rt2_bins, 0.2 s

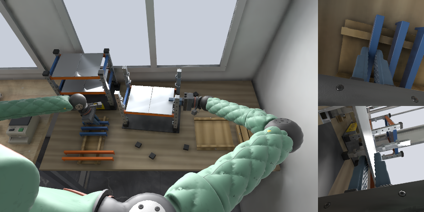R 775 -242 165, 0 100 0, 0 0 100, 13. L 669 188 42, 2 -25 -97, -100 -10 0, 11. Base. Camera 51 -285 1107, 58 9 -81, 11 -99 -3

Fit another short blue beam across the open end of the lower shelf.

0 128 121 128 128 128 128 225 128 128 136 128 128 128 254 128 128 128
